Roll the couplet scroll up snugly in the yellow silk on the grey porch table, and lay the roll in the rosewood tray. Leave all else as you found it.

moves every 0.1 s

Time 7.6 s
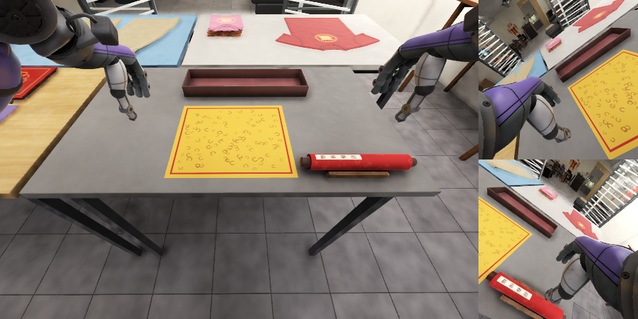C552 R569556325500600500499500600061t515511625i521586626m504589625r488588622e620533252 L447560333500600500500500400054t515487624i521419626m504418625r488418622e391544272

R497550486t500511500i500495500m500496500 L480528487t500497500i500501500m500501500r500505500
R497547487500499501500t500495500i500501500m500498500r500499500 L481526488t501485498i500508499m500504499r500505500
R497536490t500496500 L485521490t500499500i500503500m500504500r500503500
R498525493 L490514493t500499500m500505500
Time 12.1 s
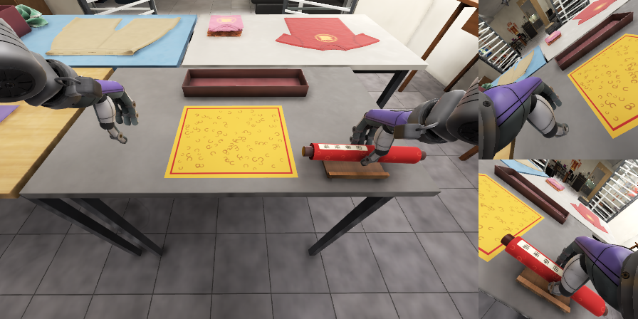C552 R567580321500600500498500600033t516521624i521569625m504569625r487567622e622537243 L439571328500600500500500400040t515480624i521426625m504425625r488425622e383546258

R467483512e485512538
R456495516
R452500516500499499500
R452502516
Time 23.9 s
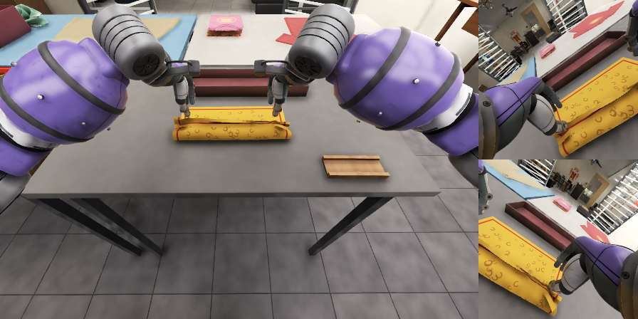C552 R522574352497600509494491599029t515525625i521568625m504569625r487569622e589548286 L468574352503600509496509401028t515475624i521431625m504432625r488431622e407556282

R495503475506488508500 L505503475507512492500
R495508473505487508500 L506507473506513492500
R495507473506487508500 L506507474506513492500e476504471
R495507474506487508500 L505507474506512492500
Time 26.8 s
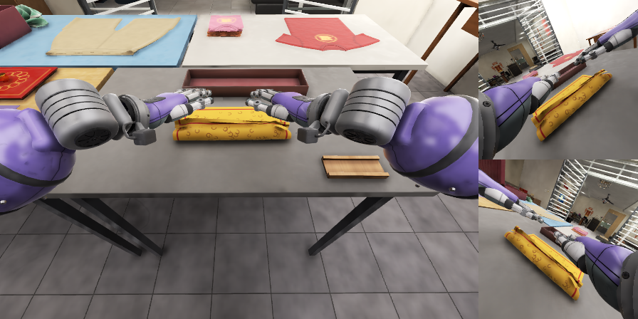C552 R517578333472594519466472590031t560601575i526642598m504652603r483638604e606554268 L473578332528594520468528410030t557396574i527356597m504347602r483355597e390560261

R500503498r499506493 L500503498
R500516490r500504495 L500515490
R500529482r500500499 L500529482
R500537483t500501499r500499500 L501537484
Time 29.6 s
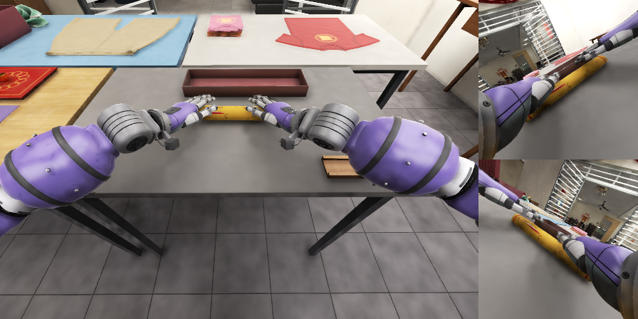C552 R517596350472592526467465588030t556603575i527644597m504653602r483644599e599562270 L473596349528592527468536412030t556397574i526357597m504346601r482355597e397568264

R500520493r499502498 L500521492
R499517509501500500500 L500518509500501500500
R500512522501500500500r499499501 L500511523501500500500m500501501r501501501
R500511535502500499500r499499501 L500509535502500500500r501504504
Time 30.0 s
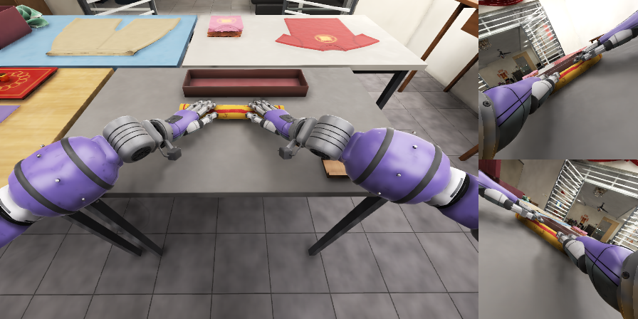C552 R517601352471591529467463587031t556603575i527646594m504653601r483648593e598565270 L473602352528591529468538413031t556397574i527355594m504346601r482352594e399570263

R500510542502500499500r499497503 L500509542502500501500i500502503r500504504e517497524
R499508537502500500500i500497504r500495505 L499507537502500501500r500504504
R500504527i500497504r500495505 L499502527502500500500i500502503
R500493514i500496504 L500492514r500501502
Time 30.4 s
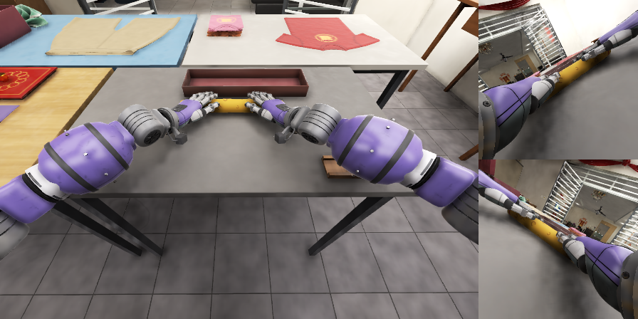C552 R517604367472590532467459585031t556603575i527645595m504653602r482644598e591564277 L472603367528590533468541415030t556397574i527356596m504347602r483356598e405569271

R500484504i500496504 L500483504i500502503
R500480492499500500500i500499501r500501500 L500480492498500500500i500500501r500499500
R500485482497500500500i500502499r500502499 L500485482496500500500i500500499r500499499
R500491478495500500500i500502498 L500491477496500500500
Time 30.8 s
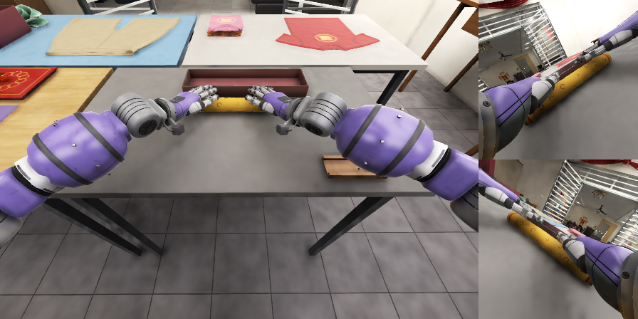C552 R517597364472591530467462586029t556603575i527643598m504653602r482644598e593561277 L473597364528591530468539414029t556397574i527358599m504347602r483356599e402566271

R501498478495500500500 L500499477496500500500i500500499r500499499
R500510484 L501511485497500500500i500501500
R500520493i500499500 L501520494i500497496
R499517504501500500500i500499500 L501517504500500500500
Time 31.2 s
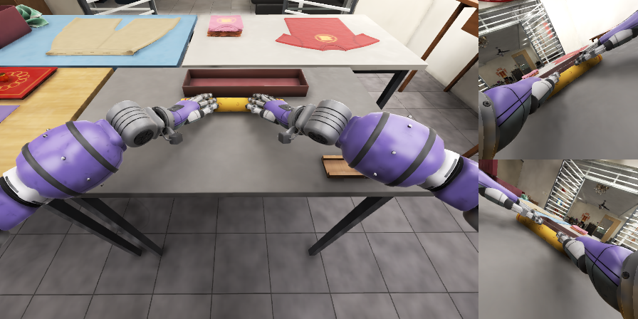C552 R517600358472592527467464587029t556603575i526642599m504654601r482646596e596562274 L473600357528592527468536412028t556397574i526360601m504347602r482353596e400568268

R499512513501500499500i500499500 L499511513501500500500i500496495r500502502
R500512521501500499500i500499500r501497503 L499511521501500501500i500500499
R500512525501500499500i500500499 L500511525502500501500i500500499r500504503e511498513
R499511521501500499500i500500499 L500509521501500501500i500500498r500503503
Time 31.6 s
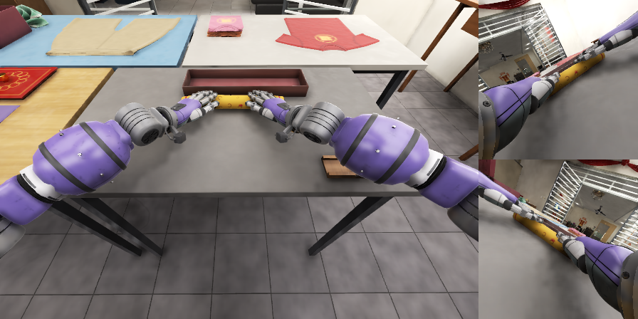C552 R517602366471590532467459585030t556603575i527645596m504653602r483645597e592564276 L473602365529590532468541415031t556397574i527355596m504347602r483354596e404569271

R499507515i500499499r500498501 L499506516500500501500i500500498r500502502
R500497509i501499499r500499501 L499496509i500501499
R500486505i501498500 L500485505i499501499
R499475502i501500497r500501499 L500474502i499499496r500499500
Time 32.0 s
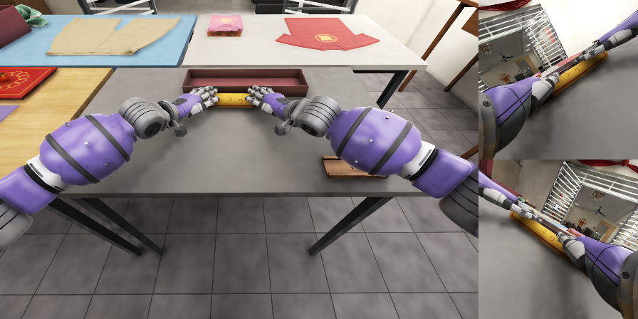C552 R517600370471590532467459585030t556603575i527644597m504653602r483644598e590562279 L472600369528590533468541415030t556397574i527357598m504347602r483356598e405567274

R499469499500500499500i500500499r500501499 L498468498i500500499r500499499
R499471494500502498500i500500501 L489468489
R499475489499504497500i499498504 L480472479499500500500
R498481487498505496500i500499502 L472478470i500500501
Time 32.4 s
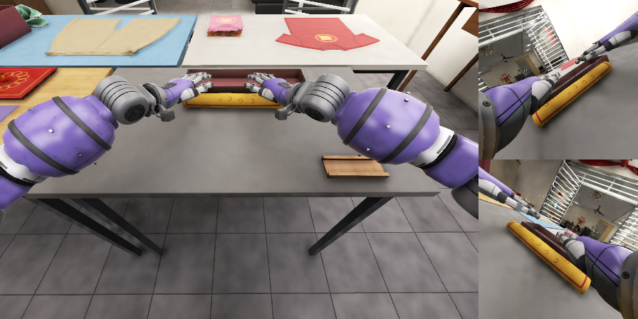C552 R517588367475591532468461586030t556603575i527644596m504653602r483645597e592557280 L468587365527591532468540414030t556397574i527357597m504347602r483355597e398561271

R498487487498505496500 L470486466498500500500
R497491486499506496500 L467489464497500500500
R497493486499506496500 L468489464
R497493485498506496500 L468489464498500499500
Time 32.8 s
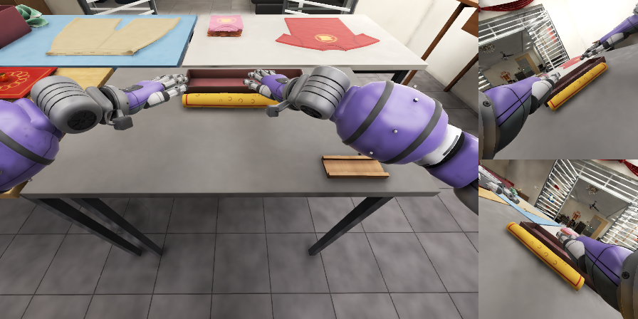C552 R516583361483593532474464590030t556603575i527643597m504653602r483645597e592556280 L454581350527591531468539413030t556397574i527356597m504347602r483355597e385553257

R497492485498506496500 L466489463
R497492485498506496500 L466489464498501500500
R497493485498505496500 L468490466497501500500
R498494488499505496500 L473491471
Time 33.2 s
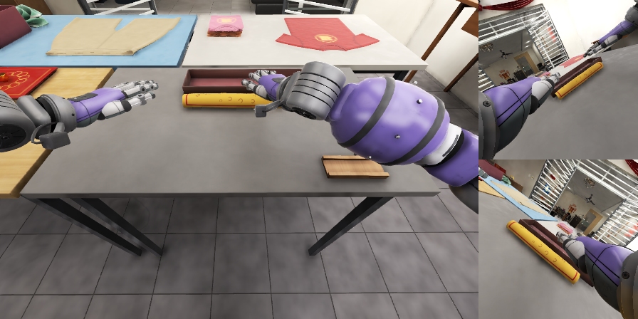C552 R515580355491595531480468593030t556603575i527643597m504653602r483645597e591556282 L440576334528592528468536413030t556397574i527356597m504347602r483355597e375537239

R499496491499504497500 L479493477498500500500
R499498495 L489497488
hold
R500500500
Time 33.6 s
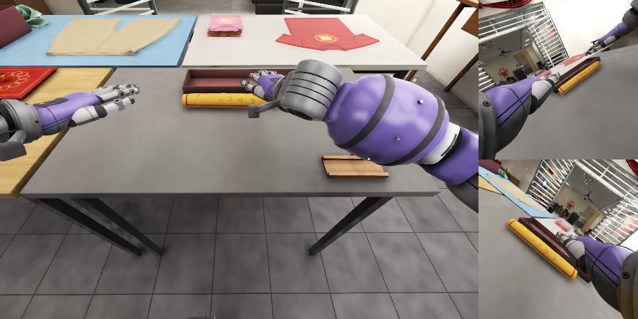C552 R515579352495595530483469594030t556603575i527643597m504653602r483645597e590555283 L434574328528592527468535412030t556397574i527356597m504347602r483355597e373528232

L500500501
B501500500
B509503500
B523509500
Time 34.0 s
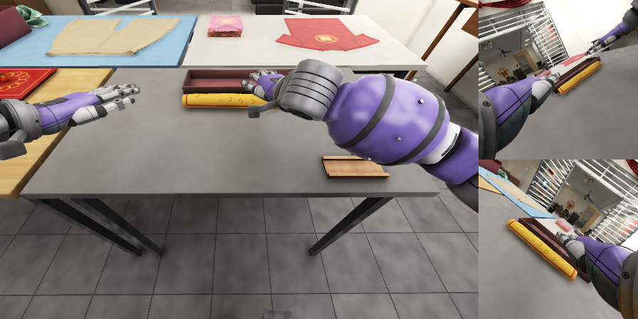C552 R515578352495595531483469593030t556603575i527643597m504653602r483645597e589555284 L434574328528592526468535412030t556397574i527356597m504347602r483355597e373529233

B537514500
B545517500
B544517500
B535513500
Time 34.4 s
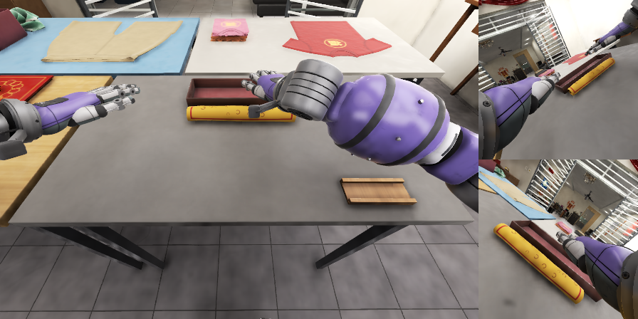C552 R515579352495595530483470594030t556603575i527643597m504653602r483645597e590555282 L434574328528592526468535412030t556397574i527356597m504347602r483355597e373529231

B519507500
hold
hold
hold
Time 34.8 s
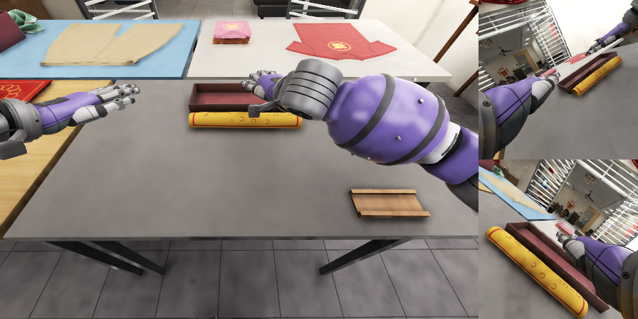C552 R515579352495595530483469594030t556603575i527643597m504653602r483645597e590555283 L434574328528592526468535412030t556397574i527356597m504347602r483355597e373529232

hold
hold
hold
hold
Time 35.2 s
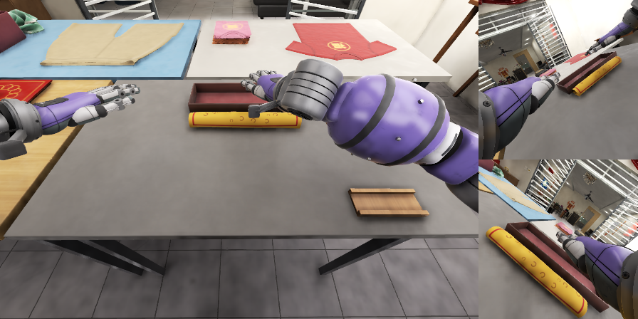C552 R515579352495595530483469594030t556603575i527643597m504653602r483645597e590555283 L434574328528592526468535412030t556397574i527356597m504347602r483355597e373529232

Rt503499501i499498502m500500501
Rt518481511i498491510m500494507r500498502
Rt521453529i496483516m500478516r502489511
Rt500425543i495468523m500467520r503481516
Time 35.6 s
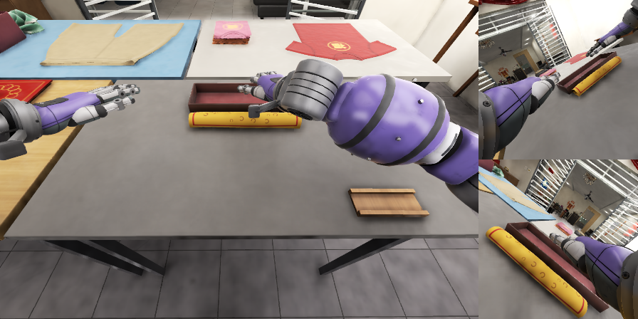C552 R515579352495595530483469594039t572586586i525635606m504645610r483641601e590555283 L434574328528592526468535412030t556397574i527356597m504347602r483355597e373529232

Rt457410539i496475516m500462515r504475517
Rt445428522i498481510m500474508r503475513
Rt458457505i499491504r502483508
Rt482481497i500497501r501489504
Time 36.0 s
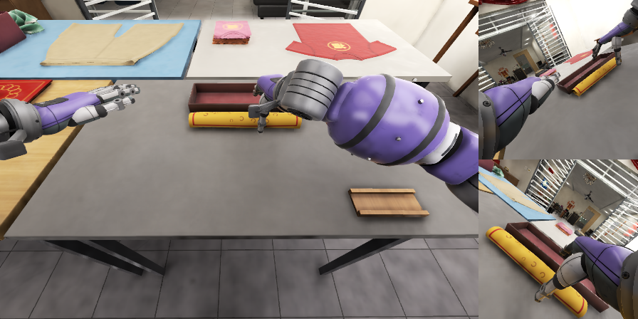C552 R515579352495595530482469594093t531499626i521607624m504609625r487614619e590555283 L434574328528592526468535412030t556397574i527356597m504347602r483355597e373529232

Rt489493498
R498500501t493506500i500495501m500494500r500492501
R496501502499502500500t495513501i500491501m500488500r500488500
R494502504498503500500i500491500r500488500
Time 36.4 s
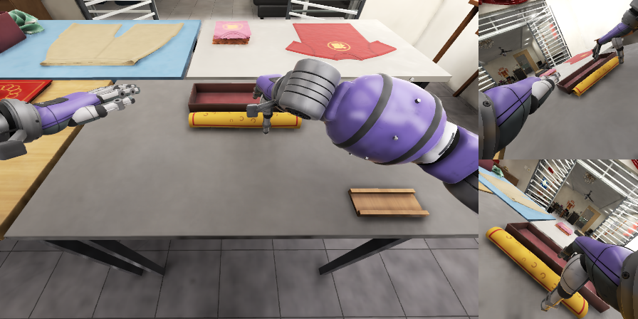C552 R514579353495595530484470594088t516496624i521597627m505601626r488601622e588555284 L434574328528592526468535412030t556397574i527356597m504347602r483355597e373529232

R493502504498503500500t499511500m499489500r500488500
R493502504498502500500t500511500i500498498m499489500r500488500
R493502504498502499500t500512500i500495499m500489500r500488500
R493502504498503499500t500505500i500490500m500488500r500489500
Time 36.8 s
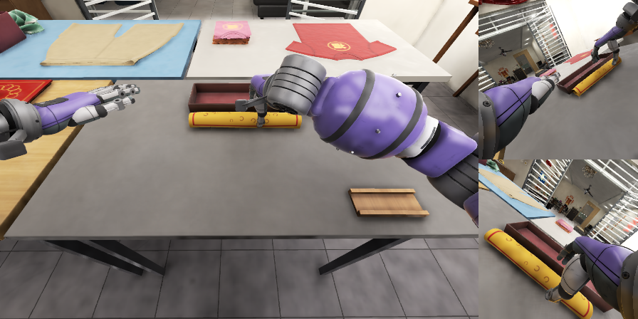C552 R511580354496596527487473595064t515510625i521590626m504587626r488585621e584555287 L434574328528592526468535412030t556397574i527356597m504347602r483355597e373529232

R493502504499503500500t500503500i500490500m500495500r500495500
R494502504499503500500t500503500i500491500m500495500r500497500
R494501504498502500500i500496500
R493501504498502500500t500503500i500497500
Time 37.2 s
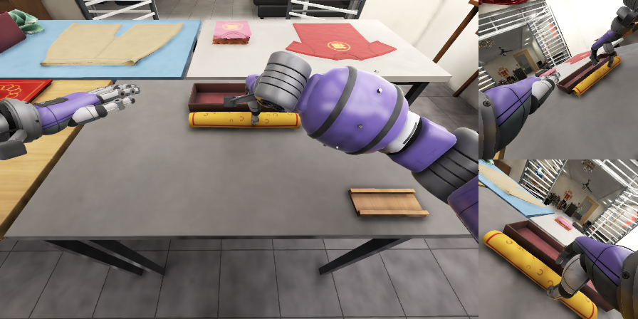C552 R508581356498597524491476597050t515514625i521579626m504579626r488579622e579555289 L434574328528592526468535412030t556397574i527356597m504347602r483355597e373529232

R493502504498503500500t500504499i500497499m500498499r500499500
R493502504498503500500t500501500i500499500m500499500
R493502504499502500500
R494503504499502500500
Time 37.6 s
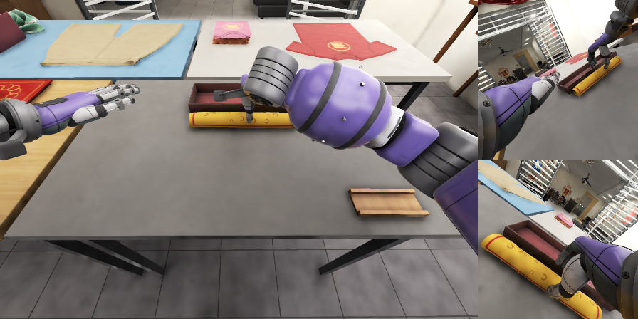C552 R505582358499598522495478597047t515516624i521578626m504578626r488579622e575555291 L434574328528592526468535412030t556397574i527356597m504347602r483355597e373529232

R494503504498503500500
R494505504
R495507504499502500500
R496510503
